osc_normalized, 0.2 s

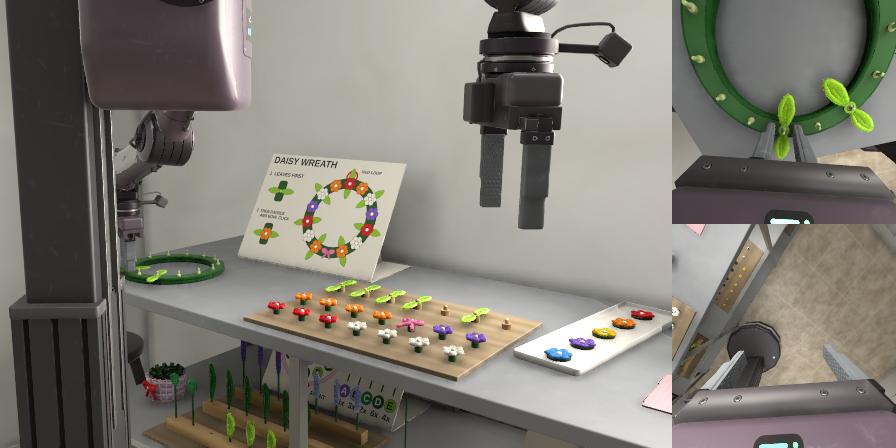R 393 -327 331, 0 0 -100, 0 -100 0, 110. L -179 667 30, 0 0 -100, 46 -89 0, 25. Base. Camera 176 -974 434, 8 98 -18, 100 -8 1

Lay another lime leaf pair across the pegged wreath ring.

[0.000, 0.000, 0.000, 0.000, 0.000, 0.000, -1.00, -0.001, 0.001, 0.011, 0.000, 0.000, 0.000, 0.45, 0.000, 0.000, 0.000]
